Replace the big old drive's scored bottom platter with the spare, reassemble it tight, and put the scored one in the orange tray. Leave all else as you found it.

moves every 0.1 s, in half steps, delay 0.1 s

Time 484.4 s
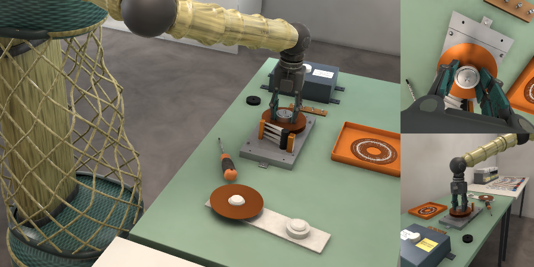C533 R567705592500600500595500468047e476605526

hold
hold
R500486502
R500466500
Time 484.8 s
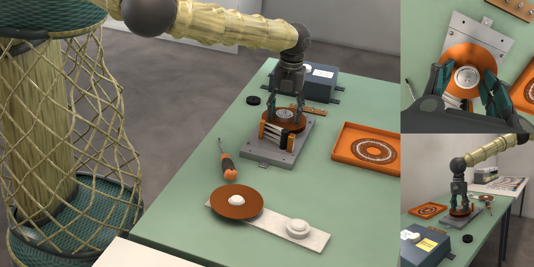C533 R567705592500600500595500469064e476605526

R494448482506492491489
R481440454518476480500e423482423
R467444426525468467484e381480393
R457460411529466458500e361464390
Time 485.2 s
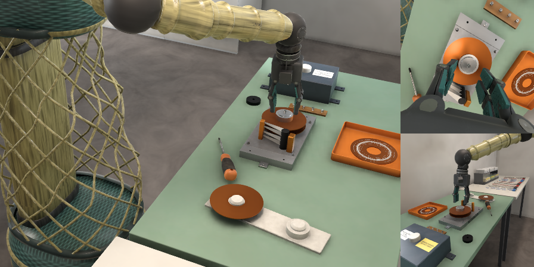C533 R565694586510599508598492480049e468600518

R449476409530470454494e356452401
R444486413530476454500e352464415
R441494417528484454494
R438502418528492455500
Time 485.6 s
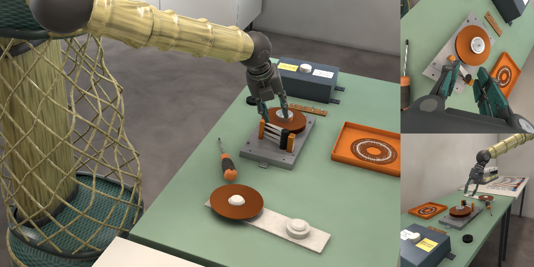C533 R554689567538587533592462494035e438592497

R439510425527498459494e371510457
R449510440520504468500e402504473
R460510453515508475500e408532481
R460514463512508476494e406556487
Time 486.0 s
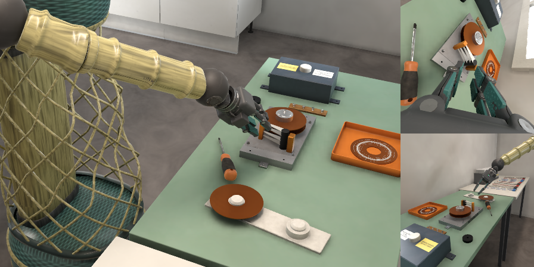C533 R541691552559567546579440486026e411595488

R464510464509510480500e413556492
R469512467508510485500e435540496
R473512475507510487500e447532499
R478512482507510487500e446538501
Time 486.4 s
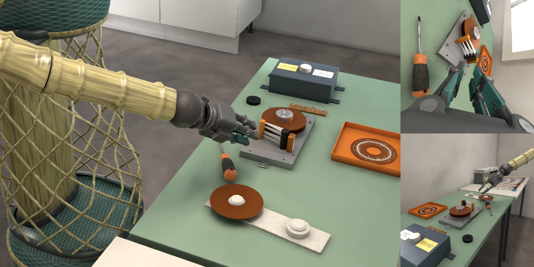C533 R534693544571555545568431477020e393605486

R478508482505512487500e445544505
R476508480505512489494
R478510480502512490500
R482512483502512492500
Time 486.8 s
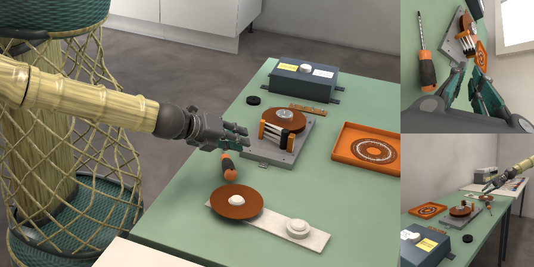C533 R529695540579547541560427468014e382613487

R485508488502512492500
R482508489500512492500
R483508487500514492500
R483510485502514492500
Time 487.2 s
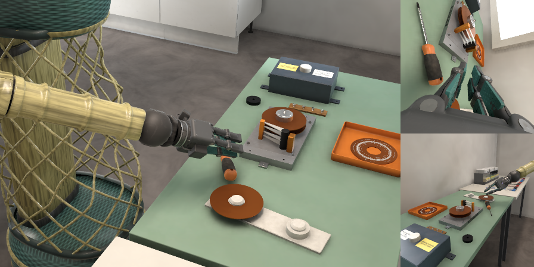C533 R525697537585542533553424463014e373620488

R480516482500518492497
R469524476495532488500
R464528472489546485500
R466530473485552488500
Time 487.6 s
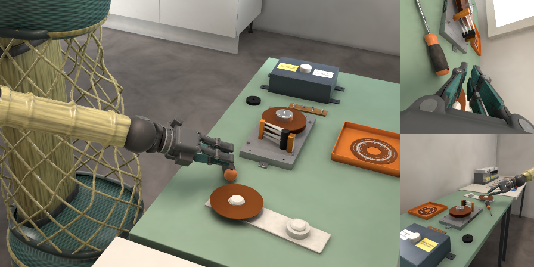C533 R519702531592536515539419456011e364627491

R472530479479552493500e506532510
R482530483474552496500e521552516
R485530488471550499500
R487526493467550502500
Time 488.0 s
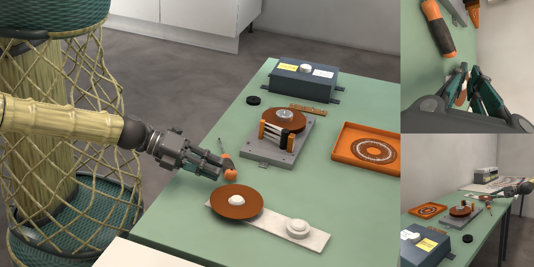C533 R514708526592530474518410459011e364634494

R491524494464550503500
R497522497462546505500
R500520500464540505500e558580540
R500514500472530505500
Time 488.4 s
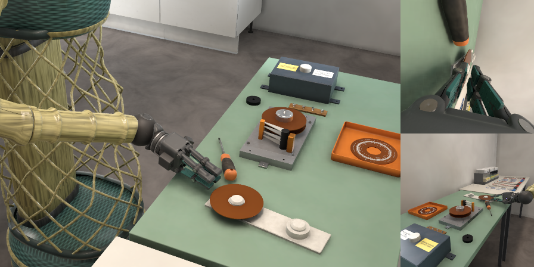C533 R512713525576520439510402480011e375649499

R500508502483520504500
R501500502491510502500
hold
R502500500
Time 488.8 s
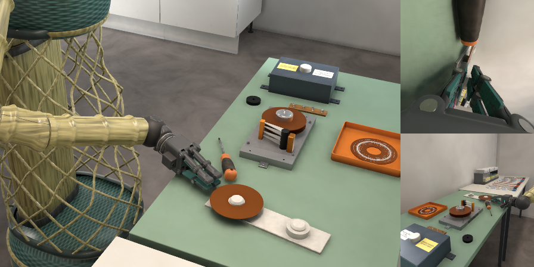C533 R512715525568515428510401490011e382658504

hold
R502502499499500498500
R505506495
R508508494500500498500
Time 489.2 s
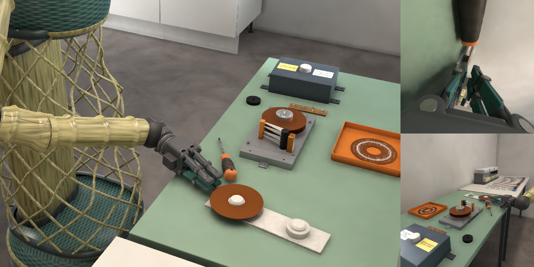C533 R512715524568513428509401490011e382658504

R510506492
R511504490
R512502486
R512498486
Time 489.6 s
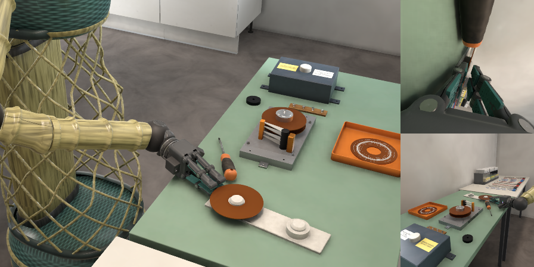C533 R514717522568513428509401490011e384659504

R511494488
R510492492
R510490492
R508490494
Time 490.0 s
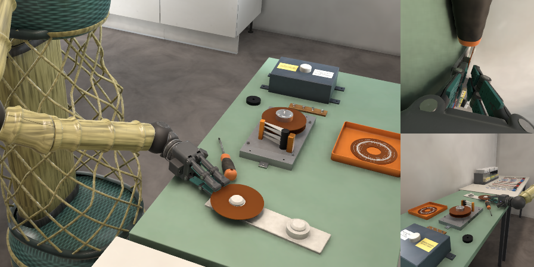C533 R517716520568513428509401490011e385658504

hold
hold
R500500500500500500488
hold
hold
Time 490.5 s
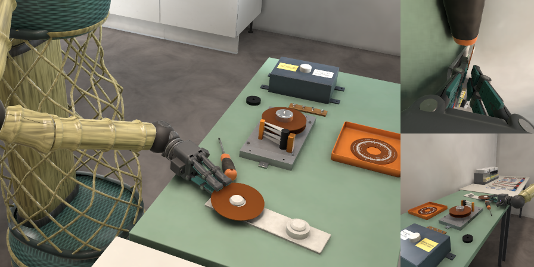C533 R517715519568513428509401490011e385657503

hold
hold
hold
R500484502e494500499
R501466504e493494496
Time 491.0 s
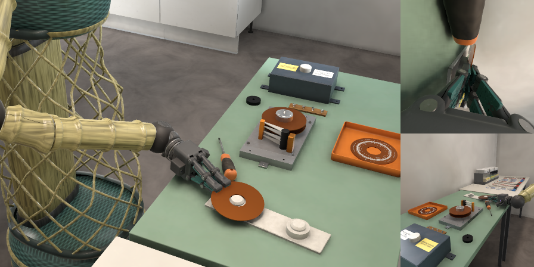C533 R517715519568513428509401490001e385657503

R508456517500498500500
R516450533498496500500
R527450563499494498500
R538452586499492498500e539522516
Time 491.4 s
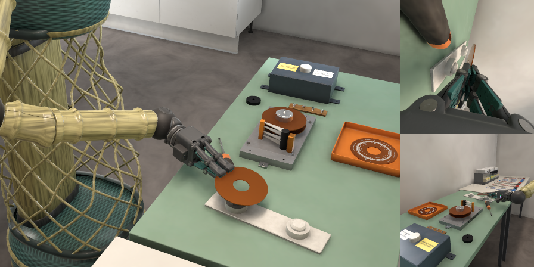C533 R520705524569513429509401490001e385655502

R545456600497490497500e549532525
R546462604497490497500e557534529
R545468606497488497500e561534530
R545474608499488498500e561534534
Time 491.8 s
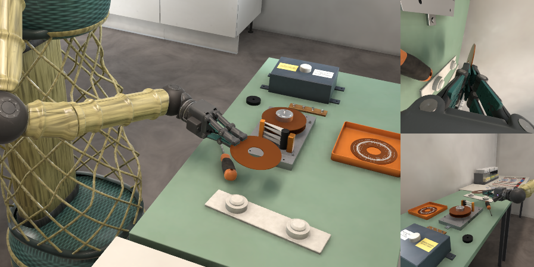C533 R529696546574511434508401492001e396661507

R545480608499486498500e561532536
R547486609497482495500e559528538
R547494609497478495500e555526537
R546500611497474497500e553520534
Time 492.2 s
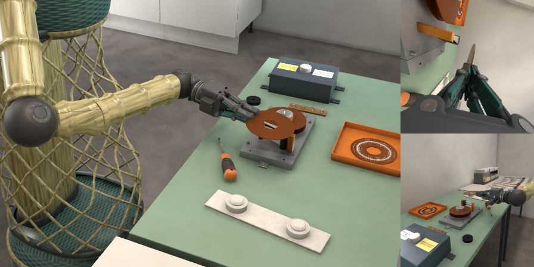C533 R540692569582508443506400495001e409668515

R546510611497470497500e548516531
R544522604499468498500e541512527
R535534581499472498500e528510521
R523542555499478498500e517508515
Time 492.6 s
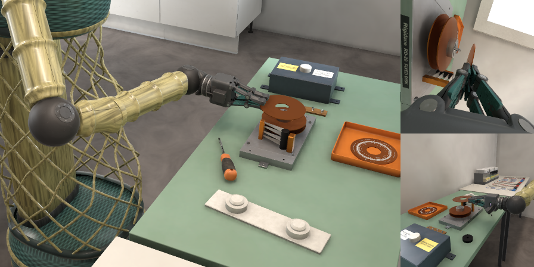C533 R550695592592505461505400498001e420673522

R512540528500486500500e504508507
R502532507
R498518500
hold
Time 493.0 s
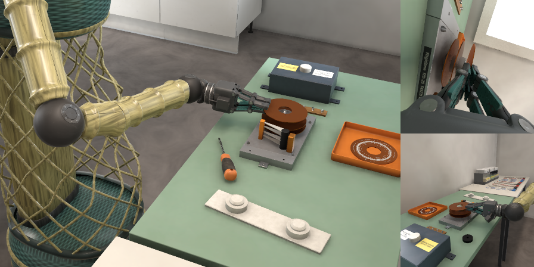C533 R552703598595505469505400498001e422675525

hold
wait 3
R500500498
hold
hold
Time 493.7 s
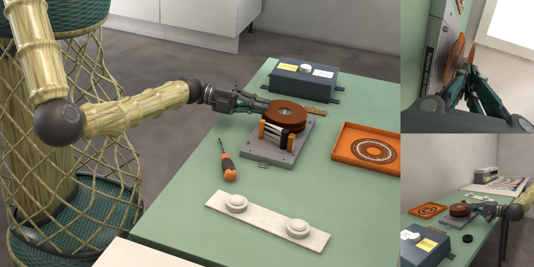C533 R552703598595505469505400498001e422675525

hold
hold
R500500500
R500504500
R500506500
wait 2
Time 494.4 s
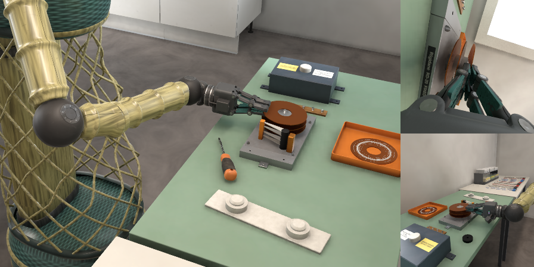C533 R552704597595505469505400498001e422675525

hold
hold
R500500500500502500510
R500500500500502500506
hold
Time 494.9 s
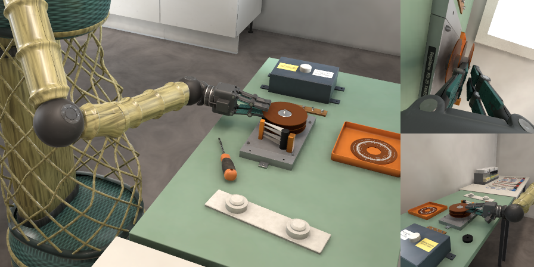C533 R552704597595505468505400498016e422675525

hold
R500500502
R490500506
R477500509
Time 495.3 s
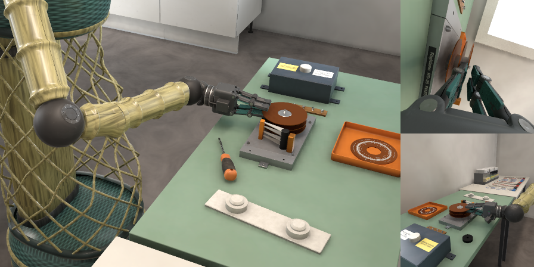C533 R552704597595505468505400498012e422675525

R466498510498498501500
R464494513493494504512
R470492521472480513500e489468468
R481494526447464524518e501438449
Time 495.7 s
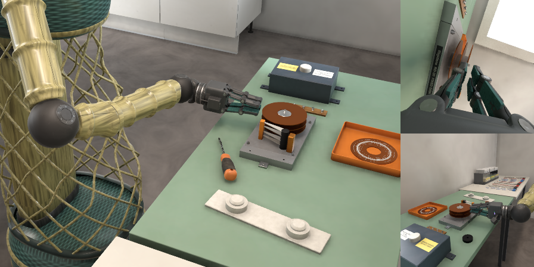C533 R545704600596507471508400503018e420674523

R491496529433450528500e517410434
R495498528429442527506e525392432
R497498526431440520500e529390441
R500498525434440514500e524402453
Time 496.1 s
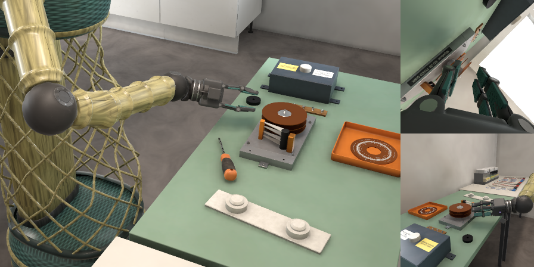C533 R542703606598519502514418555036e422657511

R501498527436438508506e528404462
R504498526435432502500e527408468
R505500528435426496505e527416476
R505500530435422488500e541414486
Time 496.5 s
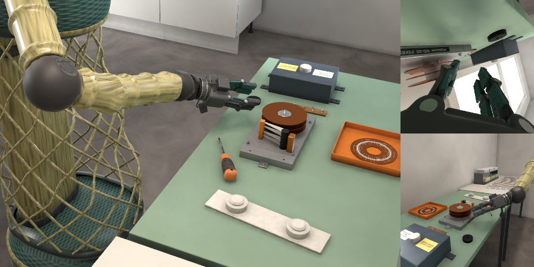C533 R543703612588532535482454587045e428637503

R507500529437418480506
R509502531439416472500
R509504531442418467505
R508506527448420462500
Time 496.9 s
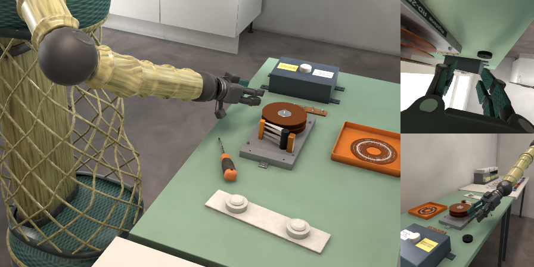C533 R544703619564542565429501570057e437621501

R510506527447420456506e514536518
R510510527446420451500
R512508532445420449503
R512512534443420446500
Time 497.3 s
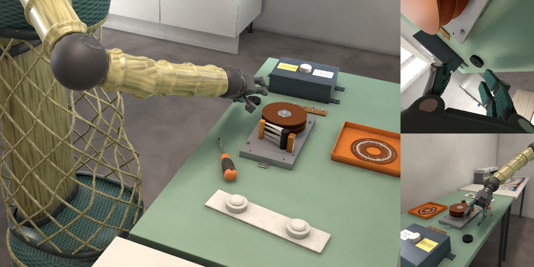C533 R546705625536554576412547509067e442626505

R511510532442420446500
R507514529441420450500e584446544
R507512529440420454500e591434554
R507514529438420461500e599422566
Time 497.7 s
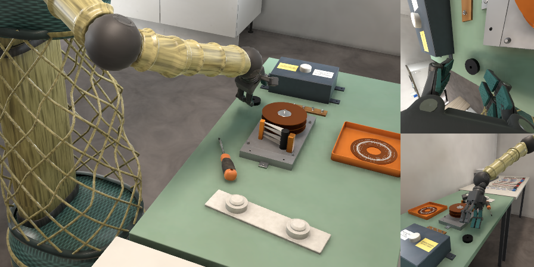C533 R548708631517575564453563438068e459619514

R508512527438420468500e602418579
R506514524438420476500e599424591
R504512524440422483500e592430600
R503510521444424492500e586438609
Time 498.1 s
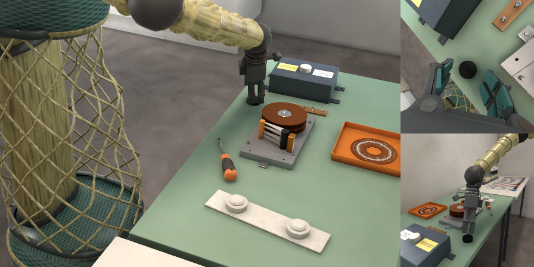C533 R549711636507595531515530406068e479603530

R501510519452436500500e573452603
R500508516464454503500e554470580
R500504508479472503500e532484552
R501498502491488502500
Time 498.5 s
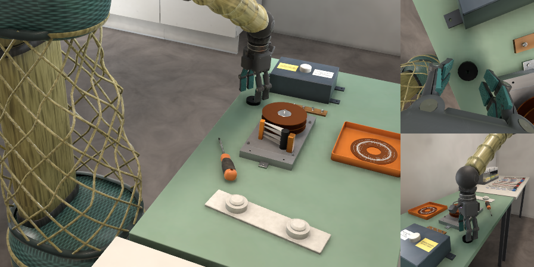C533 R550713640501600502555501417068e495593550

hold
hold
hold
hold
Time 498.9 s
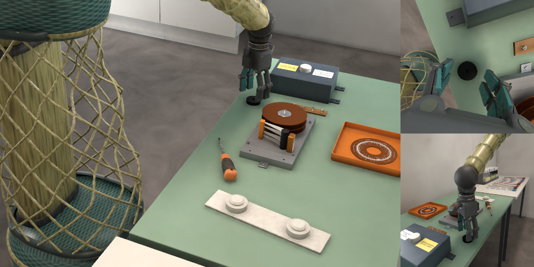C533 R550713640500600499558500418068e496591553

R500514500500500500496
R500526500500500500495
R500530500
R500524500
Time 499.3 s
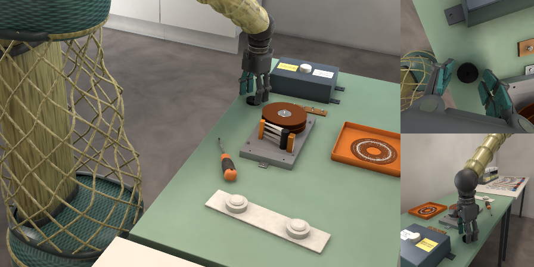C533 R550717640500600499558500418063e497593554

R498514500
hold
hold
R500500500500502500473
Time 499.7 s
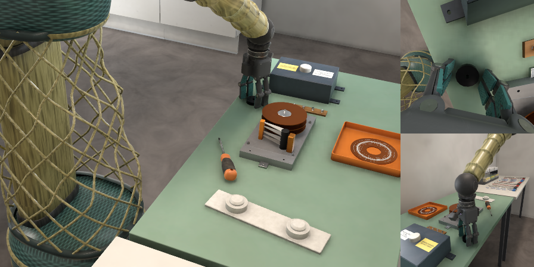C533 R550719640500600499557500418063e497595555

Re497508495
hold
hold
hold
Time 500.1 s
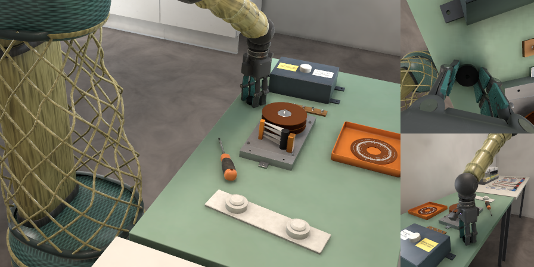C533 R550719640500600500557500418043e497596554

R500500502
R500500502500498500490
hold
hold
R500500500
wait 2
R500484500
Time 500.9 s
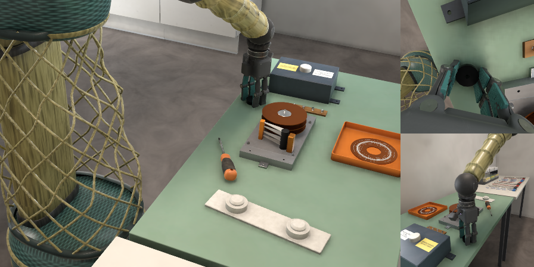C533 R550719640500600500557500418043e497596554

R501468496500502500500
R507450481500504500500e489468477
R514440462500506500500e482464466
R522434439502510500500e473458454
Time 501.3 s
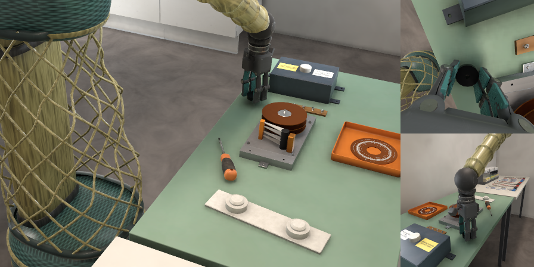C533 R551713638500600499556499417043e496591552

R528434422502514500500e468460448
R533442411500516500500e466470448
R536448406500516500500e463470449
R535460404500516500500e468480457
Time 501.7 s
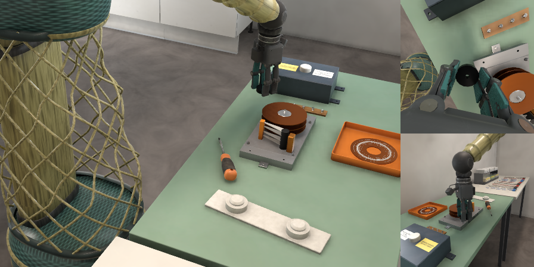C533 R556699622500600500548500412043e489583541

R537468402498518500500e467484459
R536488408498520500500e473498466
R531508417500522500500e480510474
R521520441500518500500e489518485
